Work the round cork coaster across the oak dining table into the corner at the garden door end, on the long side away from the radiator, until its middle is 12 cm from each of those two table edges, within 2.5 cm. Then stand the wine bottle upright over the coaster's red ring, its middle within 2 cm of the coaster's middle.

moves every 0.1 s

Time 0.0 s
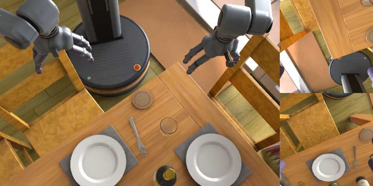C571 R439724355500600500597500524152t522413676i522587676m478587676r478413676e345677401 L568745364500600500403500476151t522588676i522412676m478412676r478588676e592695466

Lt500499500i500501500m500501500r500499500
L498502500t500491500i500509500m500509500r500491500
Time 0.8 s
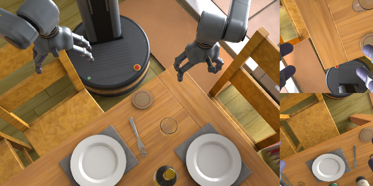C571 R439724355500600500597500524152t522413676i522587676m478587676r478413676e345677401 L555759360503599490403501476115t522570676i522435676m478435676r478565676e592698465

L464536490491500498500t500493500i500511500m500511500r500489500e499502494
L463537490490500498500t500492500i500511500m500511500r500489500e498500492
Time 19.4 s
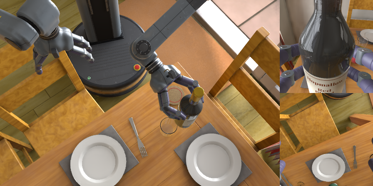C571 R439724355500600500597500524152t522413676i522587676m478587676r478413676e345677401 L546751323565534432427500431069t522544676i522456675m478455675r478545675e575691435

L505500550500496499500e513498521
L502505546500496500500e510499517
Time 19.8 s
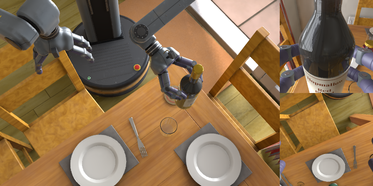C571 R439724355500600500597500524152t522413676i522587676m478587676r478413676e345677401 L547756343568534435431499428069t522544676i522456675m478455675r478545675e581691444

L493527532500497499500
L490531527500497500500
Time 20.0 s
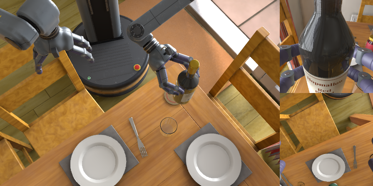C571 R439724355500600500597500524152t522413676i522587676m478587676r478413676e345677401 L546764349569534436432500426069t522544676i522456675m478455675r478545675e581693443

L489532521
L489530516
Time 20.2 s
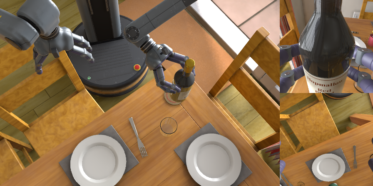C571 R439724355500600500597500524152t522413676i522587676m478587676r478413676e345677401 L544771353570534437433499426069t522544676i522456675m478455675r478545675e580696439

L492524512500499499500
L494517510
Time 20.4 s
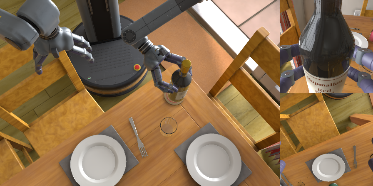C571 R439724355500600500597500524152t522413676i522587676m478587676r478413676e345677401 L542777355570534437433500425069t522544676i522456675m478455675r478545675e579699436

L496509506500499500500
L498504504
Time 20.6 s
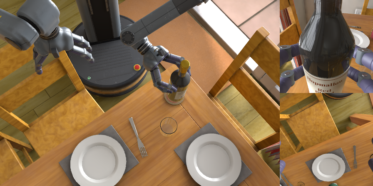C571 R439724355500600500597500524152t522413676i522587676m478587676r478413676e345677401 L542780356571534438434500425069t522544676i522456675m478455675r478545675e578700434

hold
hold
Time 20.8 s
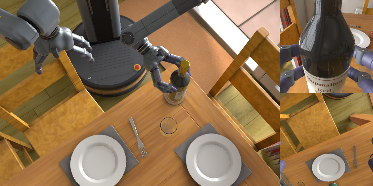C571 R439724355500600500597500524152t522413676i522587676m478587676r478413676e345677401 L542780356571534438434500425069t522544676i522456675m478455675r478545675e578701434

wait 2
L498496501
L498495502
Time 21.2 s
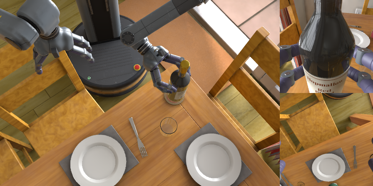C571 R439724355500600500597500524152t522413676i522587676m478587676r478413676e345677401 L542780356571534438434500425069t522544676i522456675m478456675r478545675e578701434

L498495502
hold
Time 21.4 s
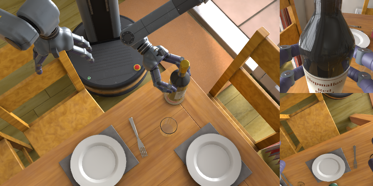C571 R439724355500600500597500524152t522413676i522587676m478587676r478413676e345677401 L542780356571534438434500425069t522544676i522456675m478455675r478545675e578701434

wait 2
L499498501
L499500502
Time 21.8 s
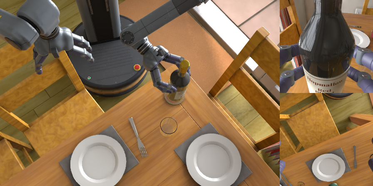C571 R439724355500600500597500524152t522413676i522587676m478587676r478413676e345677401 L542780356571534438434500425069t522544676i522456675m478455675r478545675e578701434

L499502502
L498502501
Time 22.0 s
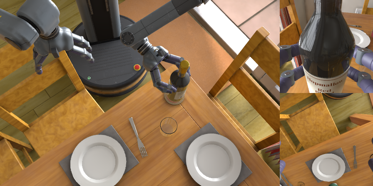C571 R439724355500600500597500524152t522413676i522587676m478587676r478413676e345677401 L542781357571534438434500425069t522544676i522456675m478455675r478545675e578701433

L498502501
L499502502
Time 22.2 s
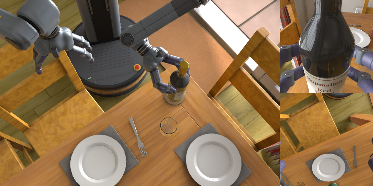C571 R439724355500600500597500524152t522413676i522587676m478587676r478413676e345677401 L542782356571534438434500425069t522544676i522456675m478455675r478545675e577702433

L499502502
L499502502e497499497
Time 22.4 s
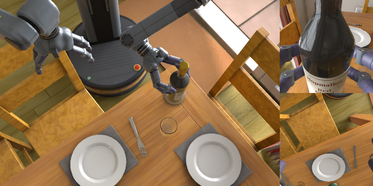C571 R439724355500600500597500524152t522413676i522587676m478587676r478413676e345677401 L542783356571534438434500425069t522544676i522456675m478455675r478545675e577702432

L499502501
L498501501
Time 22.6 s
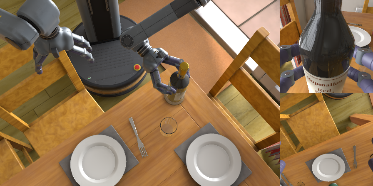C571 R439724355500600500597500524152t522413676i522587676m478587676r478413676e345677401 L542784356571534438434500425069t522544676i522456675m478455675r478545675e577702431

L498504502
L499497501
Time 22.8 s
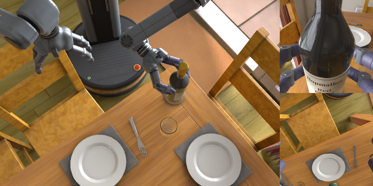C571 R439724355500600500597500524152t522413676i522587676m478587676r478413676e345677400 L541784356571533438434500425069t522544676i522456675m478455675r478545675e576702431

L500496501
hold
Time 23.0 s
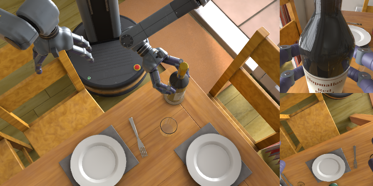C571 R439724355500600500597500524152t522413676i522587676m478587676r478413676e345677401 L541784356571534438434500425069t522544676i522456675m478455675r478545675e577702432

hold
hold
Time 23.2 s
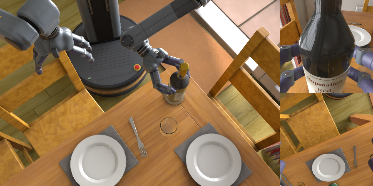C571 R439724355500600500597500524152t522413676i522587676m478587676r478413676e345677401 L542784356571534438434500425069t522544676i522456675m478455675r478545675e577702432

hold
L499500501t500481496i500529494m500529494r500472494
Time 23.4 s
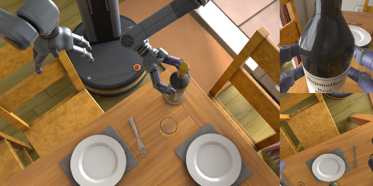C571 R439724355500600500597500524152t522413676i522587676m478587676r478413676e345677401 L542784356571534438434500425069t522544676i522456675m478455675r478545675e577702432

Lt500498500i500503500m500503500r500497500
Lt500501500i500499500m500499500r500501500
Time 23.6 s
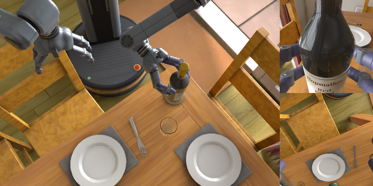C571 R439724355500600500597500524152t522413676i522587676m478587676r478413676e345677401 L542784356571534438434500425071t522545676i522455676m478455676r478546675e577702431

Lt500502500i500498500m500498500r500502500
L499500502t500503500i500497500m500497500r500503500
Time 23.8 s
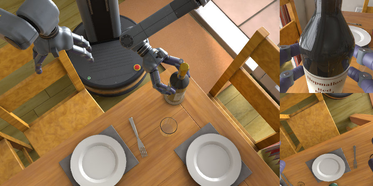C571 R439724355500600500597500524152t522413676i522587676m478587676r478413676e345677401 L541784356571534438434500425074t522547676i522453676m478453676r478547675e577702431

L497500504t500506500i500494500m500494500r500506500
L493498507501500501500t500516500i500485500m500485500r500515500
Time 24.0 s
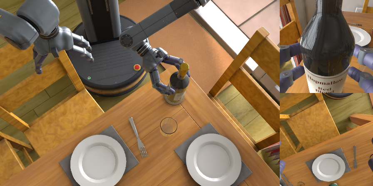C571 R439724355500600500597500524152t522413676i522587676m478587676r478413676e345677401 L541784357571534438434500425079t522549676i522451676m478451676r478549676e576702431

L491497509502500503500t500518500i500482500m500482500r500518500
L488495511504500505500
